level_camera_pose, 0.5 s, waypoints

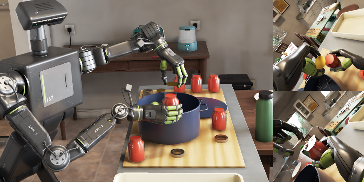R 115 610 1563, 70 9 71, 71 0 -70, 50, tips 16 13 124, 21 78 125, 4 79 125, -12 80 121, -27 83 109. L 116 522 1582, 1 100 -1, -81 1 59, 47, tips 15 -15 125, 24 -78 125, 6 -77 126, -10 -40 64, -21 -40 58. Base. Camera 1634, -2 33 94, 100 5 0
R529652641570509571571500430050t500500500i500500500m500500500r500500500l500500500 L529630645501600499419501559047t500500500i500500500m500500500r500500500l500500500 B500500500

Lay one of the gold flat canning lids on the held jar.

R529652641570509571571500429036t501534493i500481497m500488497r500493499l500498500 L526632639501600499422501562046t500499500m500501500
